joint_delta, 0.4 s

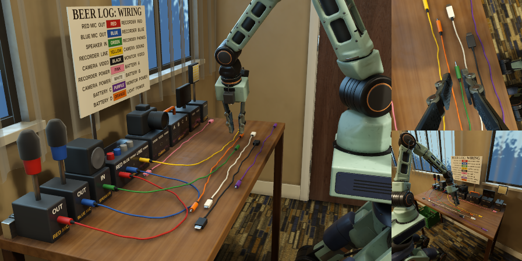R joints -31 22 -45 122 -8 37 85, 419 -154 87, 1 -35 -93, -100 -1 -1, 22. Torso joints 280. Base. Camera 87 1077 480, 35 -89 -30, -93 -35 -3

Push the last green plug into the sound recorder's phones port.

R526536518500525469494496 B500500500
